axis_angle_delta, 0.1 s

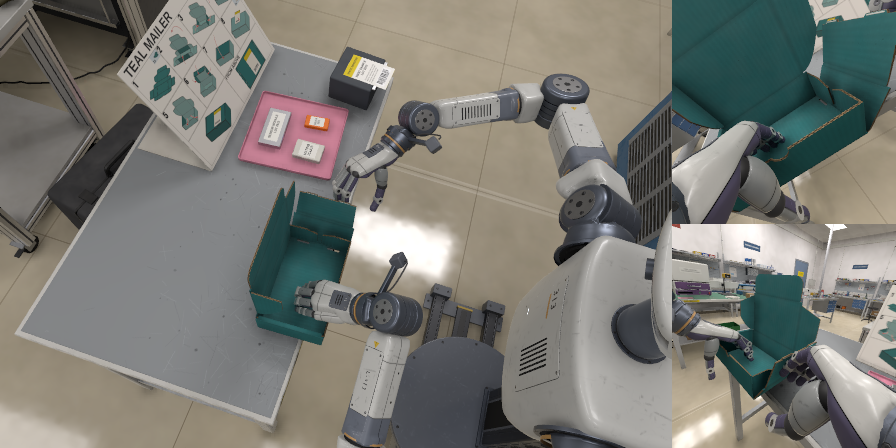R 473 -221 85, -8 62 -78, 83 48 29, 52, tips 15 13 124, 21 80 125, 4 80 125, -13 81 122, -28 83 109. L 477 -23 12, 12 -14 -98, -99 0 -12, 92, tips 15 6 124, 21 -100 126, 4 -101 125, -12 -101 122, -28 -99 105. Base. Camera 435 288 994, 7 -44 -89, -95 -30 7

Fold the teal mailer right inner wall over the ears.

right position: 0.9 1.1 0.1; rotation: -0.12 -0.69 0.71 10.0; gripper: 5.2; thumb: 0.0 0.0 0.0; index: 0.0 0.2 0.0; middle: 0.0 0.0 0.0; ring: 0.0 0.0 0.0; little: 0.0 0.0 0.0
left position: 0.1 0.1 -1.3; rotation: -0.03 1.00 -0.06 3.1; gripper: 9.3; thumb: 0.0 0.0 0.0; middle: 0.0 0.0 0.2; ring: 0.0 0.0 0.0; little: 0.0 -0.2 0.0
